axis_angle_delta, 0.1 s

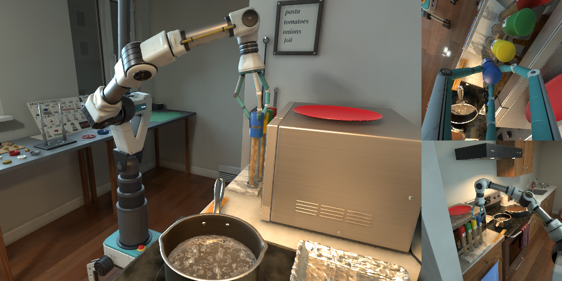R 704 -118 1206, 19 -1 -98, 98 -2 19, 40, tips 0 -26 199, 22 13 199, -23 13 199. Base. Camera 949 -994 1384, -41 86 -29, 90 44 2

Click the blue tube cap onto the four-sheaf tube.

position: -0.1 0.0 -0.3; gripper: 2.4; thumb: 0.0 2.7 -0.9; index: -3.3 -2.1 -1.5; middle: 3.4 -1.9 -1.5
base: 0.0 0.0 0.0
